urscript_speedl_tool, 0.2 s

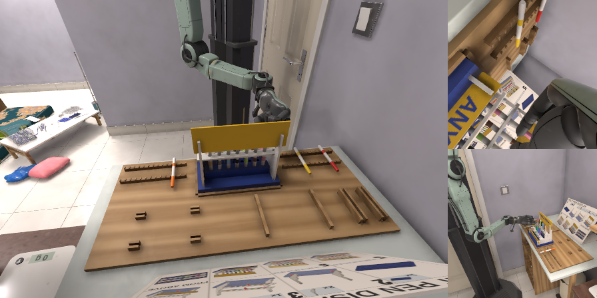R 103 347 509, -59 10 -80, 80 8 -59, 3, tips 19 41 149, 21 73 151, 8 52 89, -13 48 80. Base. Camera 489, -1 62 79, 100 1 0

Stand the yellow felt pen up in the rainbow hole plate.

speedl(in_tool([0.014, 0.096, -0.056, -0.26, 0.63, -0.22]), a=5)
rq_move(248)
set_thumb([0.000, 0.000, 0.000])
set_index([0.000, 0.000, 0.000])
set_middle([0.000, 0.000, 0.000])
set_ring([0.000, 0.000, 0.000])
set_base([0.000, 0.000, 0.00])
